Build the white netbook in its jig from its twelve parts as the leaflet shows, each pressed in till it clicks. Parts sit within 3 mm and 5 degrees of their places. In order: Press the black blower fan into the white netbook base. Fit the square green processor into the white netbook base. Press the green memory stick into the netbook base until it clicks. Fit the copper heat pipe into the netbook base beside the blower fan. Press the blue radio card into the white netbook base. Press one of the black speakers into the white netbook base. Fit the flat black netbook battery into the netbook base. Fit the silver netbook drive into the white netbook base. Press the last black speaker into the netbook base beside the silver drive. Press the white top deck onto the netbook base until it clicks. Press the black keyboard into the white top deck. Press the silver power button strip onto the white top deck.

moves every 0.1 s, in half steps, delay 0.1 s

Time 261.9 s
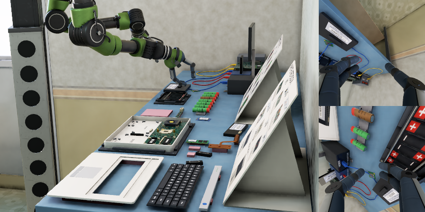C515 R526607766551583522422555472032t500475645i512524646m488524647e437544682 L488591823548584526447504585059t500539646i512463647m488463647e386541776

R499528619450446479500
R499522591462460483500
R498514561472472490500
R497508534484484494500
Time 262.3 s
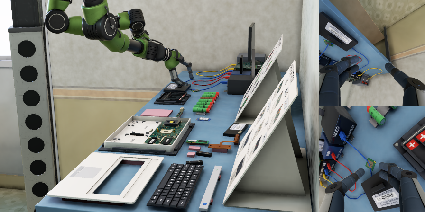C515 R526612783555582514439552440032t500475645i512524646m488524647e444540696 L488591823548584526447505585059t500539646i512463647m488463647e386541776

R499502517491490498500
hold
R499500502
hold
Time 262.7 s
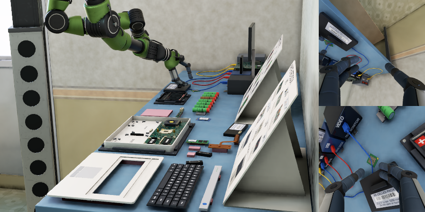C515 R526612785556582513442550435032t500475645i512524646m488524647e445539699 L488591823548584526447505585059t500539646i512463647m488463647e386541776

hold
hold
R520500498 L498498499
R541504498
R564506499
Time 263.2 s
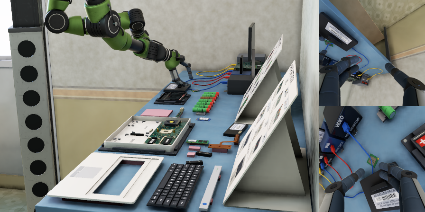C515 R529612786556582513442550435032t500475645i512524646m488524647e447539700 L488591823548584526447505585059t500539646i512463647m488463647e386541776

R567508499
R558510499
R540516499
R520522498
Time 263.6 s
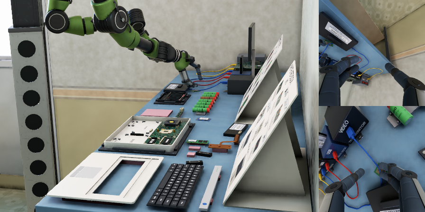C515 R539615786556582513442550435032t500475645i512524646m488524647e454535706 L489591823548584526447505585059t500539646i512463647m488463647e386541776

R507522498
R500516497
R498508496
R499504486
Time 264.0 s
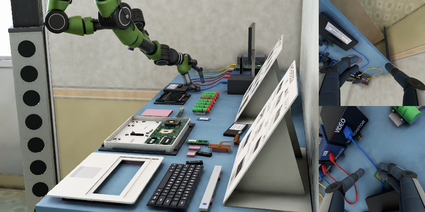C515 R540618786556582513442550435031t500475645i512524646m488522646e456533709 L488591823548584526447505585059t500539646i512463647m488463647e386541776

R501502474
R501500464m500503501
R501500459m500505501
R499500457
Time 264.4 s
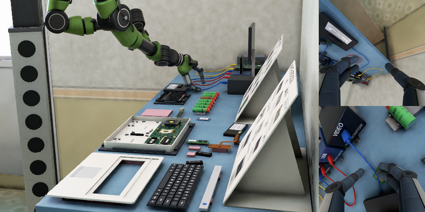C515 R540618782555582513442550435031t500475645i512524646m488521646e454535704 L488591823548584526447505585059t500539646i512463647m488463647e386541776

R499498457m500506501
R499498460m500507502
R500500463
R499500473m500507502
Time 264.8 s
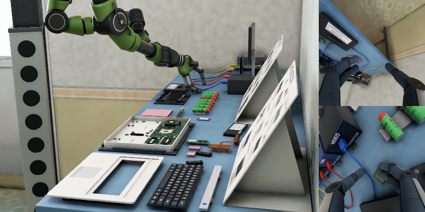C515 R541617776555582513442550435031t500475645i512524646m488522646e452538699 L488591823548584526447505585059t500539646i512463647m488463647e386541776

hold
R498490490500506506500m500507502
R495480496500512513500m500508502
R494474500499520523500
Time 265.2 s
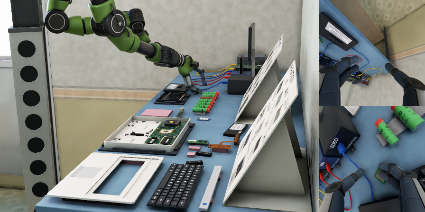C515 R541617773554584512439548437034t500475645i512524646m488527647e451539697 L488591823548584526447505585059t500539646i512463647m488463647e386541776

R492476504500528534500m500501500
R489480504501536545500m500496499
R488486505502542554500m500495499
R486490504502546559500
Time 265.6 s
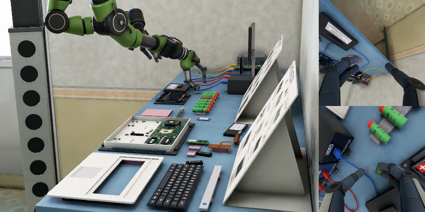C515 R539613774536593504419533451033t500475645i512524646m488526647e453537701 L488591823548584526447505585059t500539646i512463647m488463647e386541776

R488494505502544559500
R489496504502538551500
R490496502500528537500
R493496499501518524500
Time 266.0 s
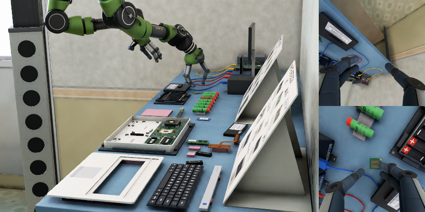C515 R537613775507600500405506471033t500475645i512524646m488525647e462531708 L488591823548584526447505585059t500539646i512463647m488463647e386541776

R496496499501512514500
hold
hold
hold
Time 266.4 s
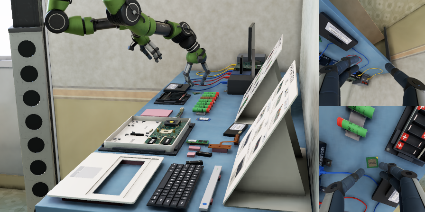C515 R536613775500600500403500476033t500475645i512524646m488525647e464530710 L488591823548584526447505585059t500539646i512463647m488463647e386541776

hold
hold
hold
R498500496
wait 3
R500518494
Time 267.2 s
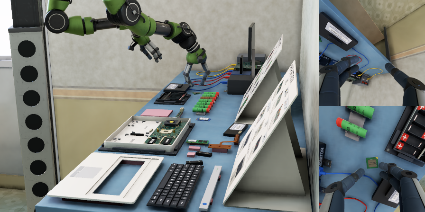C515 R536613775501600500403501476033t500475645i512524646m488525647e464530710 L488591823548584526447505585059t500539646i512463647m488463647e386541776

R498536490499500502500
R498546490
R498542493t500504500i500496500m500495500
R498528496t500505500m500494500
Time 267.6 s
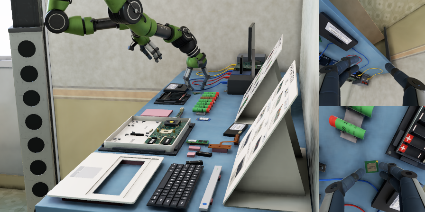C515 R536619774500600499403500476031t500475646i512524646m488524647e466528712 L488591823548584526447505585059t500539646i512463647m488463647e386541776

R498516496t500505500i500495500m500494500
Rt500505500i500495500m500494500
Rt500504500i500495500
Rt500502499i500499500m500497499
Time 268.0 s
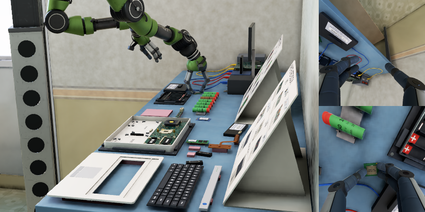C515 R536621773500600500403500476020t500481646i512518647m488518647e467527713 L488591823548584526447505585059t500539646i512463647m488463647e386541776

Rt500506498i500496499m500494498
Rt500509497i500493498m500491497
R498498499t500510497
R498484499
R497466497
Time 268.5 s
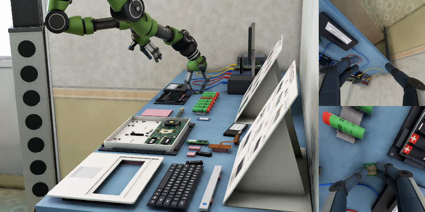C515 R536621773500600500403500476018t500482645i512517647m488517647e467527712 L488591823548584526447505585059t500539646i512463647m488463647e386541776

R498456499
R497460497
R497472497
R498480499
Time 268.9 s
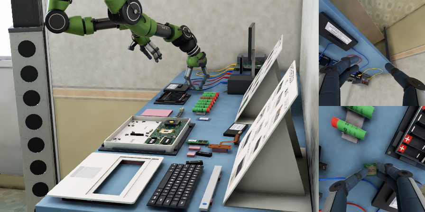C515 R536615773500600500403500476018t500482645i512518647m488517647e464530710 L488591823548584526447505585059t500539646i512463647m488463647e386541776

hold
hold
hold
R498482480500508500500
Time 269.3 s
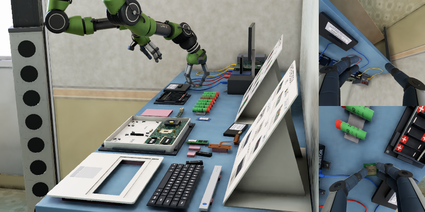C515 R536614774500600500403500476018t500482645i512518647m488517647e464530709 L488591823548584526447505585059t500539646i512463647m488463647e386541776

R494468458500518500500
R490468419500534500500
R487480385501548498500
R485492359500560500500
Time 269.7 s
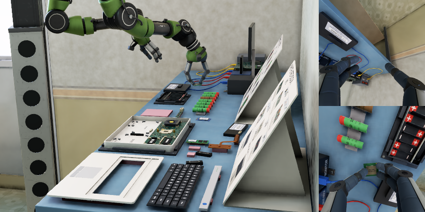C515 R536609763500600500400500491018t500482645i512518647m488517647e459535702 L488591823548584525447505585059t500539646i512463647m488463647e386541776

R483498352500564500500
R483500350500564500500
R482500351498564499500
R480500350498564499500
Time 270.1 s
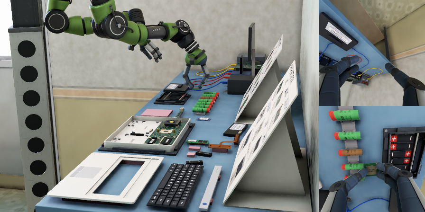C515 R533609739500600501404500528018t500482645i512518647m488517647e450541689 L488591823548584526447505585059t500539646i512463647m488463647e386541776

R479498351498562499500
R477500350500560500500
R476500352499558502500
R476500352499556502500
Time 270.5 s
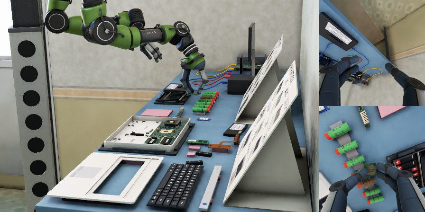C515 R530609714500600501419500559018t500482645i512518647m488517647e442543679 L488591823548584526447505585059t500539646i512463647m488463647e386541776

R473500352499556502500
R469500354497556500500
R466500354497556500500
R462498356497556500500
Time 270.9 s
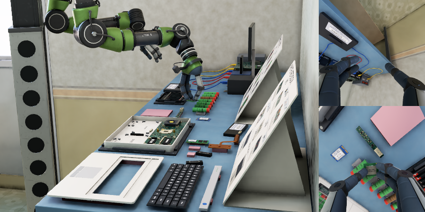C515 R525609690500600501442500582018t500482645i512518647m488517647e435544674 L488591823548584526447505585059t500539646i512463647m488463647e386541776

R456498356499556502500
R452498358499554502500
R448500360499554502500
R444500361497554500500
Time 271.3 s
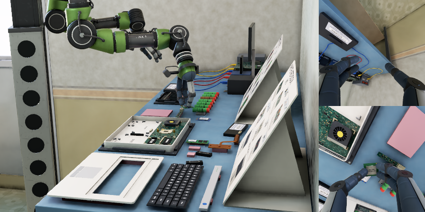C515 R518609666499600501471499596018t500482645i512518647m488517647e428545672 L488591823548584526447505585059t500539646i512463647m488463647e386541776

R440500363497554500500
R437500363497554500500
R437500366499554502500
R441502374499550502500
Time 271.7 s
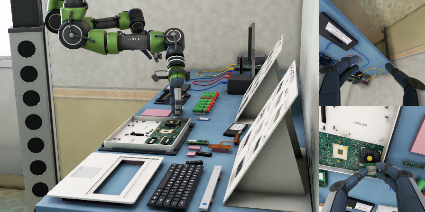C515 R508609643500600501502499600018t500482645i512518647m488517647e424544673 L488591823548584526447505585059t500539646i512463647m488463647e386541776

R448508391499544502500
R462514421499532502500
R476520451499520502500
R487518476
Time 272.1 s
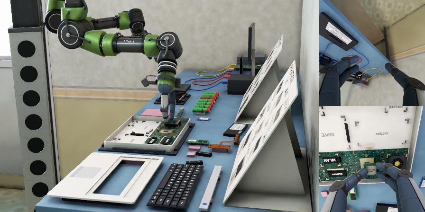C515 R501611628499600501523499597018t500482645i512518647m488517647e425544674 L488591823548584526447504585059t500539646i512463647m488463647e386541776

R495514490
R498508496
R500504500
hold
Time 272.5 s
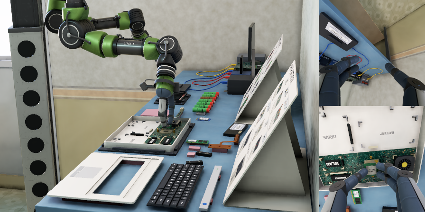C515 R501614627499600501524500597018t500482645i512518647m488517647e426544673 L488591823548584526447504585059t500539646i512463647m488463647e386541776

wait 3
R499498502
hold
hold
R497512503498500499500
R496524505t500511496i500492497m500490497
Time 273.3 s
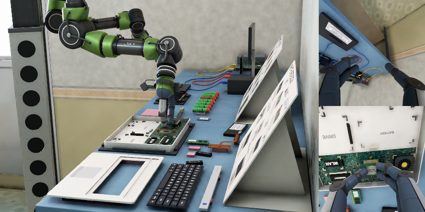C515 R501614627499600500524500597018t500482645i512518647m488517647e426544673 L488591823548584526447504585059t500539646i512463647m488463647e386541776

R495530503
R496526502
R498522499
R497524500
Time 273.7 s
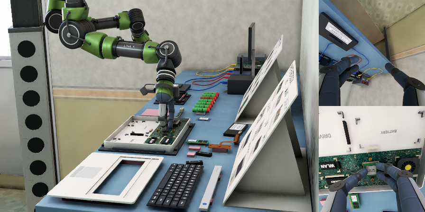C515 R501617628499600500524500597018t500482645i512517647m488517647e426544673 L488591823548584526447505585059t500539646i512463647m488463647e386541776

R498532499
R498536499
R498536499
hold
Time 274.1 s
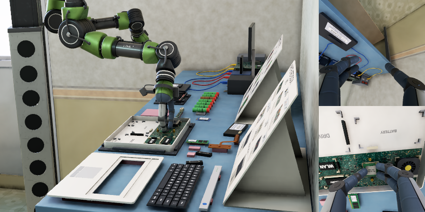C515 R501618628500600500524500597018t500481645i512517645m488517646e426544673 L488591823549584525447505585059t500539646i512463647m488463647e386541776

hold
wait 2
R498520499
R498506499m500491498
R498502499t500508498i500495499m500494499
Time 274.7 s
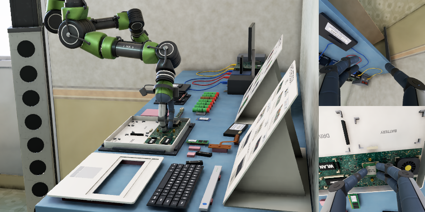C515 R500618628500600500524500597018t500482645i512517646m488517646e426545673 L488591823548584526447505585059t500539646i512463647m488463647e386542776

R498500499t500501499i500501500m500501500
R498492499t500496501i500504501m500504501
R498482499498502499500t500495501i500505501m500505501
R498458499498508496500t500494501i500505501m500506501
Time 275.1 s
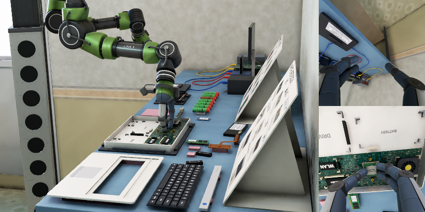C515 R501617628499600500524500597023t500479645i512520646m488520647e426545673 L488591823548584526447504585059t500539646i512463647m488463647e386542776

R501438496498518490500t500497500i500502500m500503500
R508436491495542475500t500499500m500501500
R513446485492568460500
R518462481491586448500
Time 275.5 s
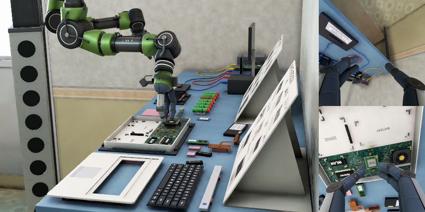C515 R502607626511599497543498590028t500477646i512522647m488522647e423544674 L488591823548584526447504585059t500539646i512463647m488463647e386542776

R521474478492596444500
R523482475498600446500
R525486474505600447500
R526488472514600449500
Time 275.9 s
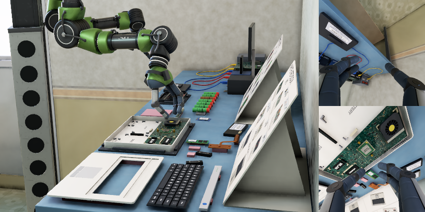C515 R507603622535592481581480555028t500477646i512522647m488522647e422544675 L488591823548584526447505585059t500539646i512463647m488463647e386542776

R528490474523600451500
R527492471532600456500
R530494470538600461500
R530496470544600466500
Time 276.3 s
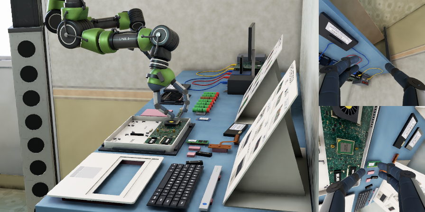C515 R512602617545585471588453499028t500477646i512522647m488522647e426544674 L488591823548584526447505585059t500539646i512463647m488463647e386541776

R530500470547600472500
R530504470549600479500
R530508470553600487500
R532510472554600495500
